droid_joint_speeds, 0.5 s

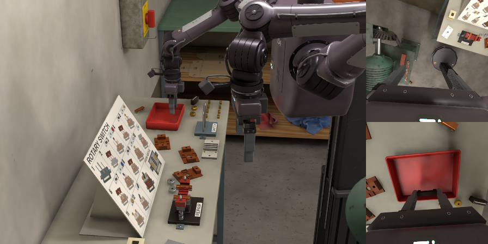R joints 77 71 -113 65 -55 10 -80, 417 -574 58, 0 0 -100, -22 -98 0, 49. L joints 28 139 -9 131 -76 48 121, 285 384 447, 0 0 -100, 0 -100 0, 110. Torso joints 880. Base. Camera 467 1434 1068, -4 -88 -47, -100 5 -2

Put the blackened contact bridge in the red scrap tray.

[-0.14, -0.11, 0.02, -0.01, 0.12, -0.03, 0.12, 0.59, 0.00, 0.00, 0.00, 0.00, 0.00, 0.00, 0.00, 0.00, 0.000, 0.000, 0.000, 0.000]
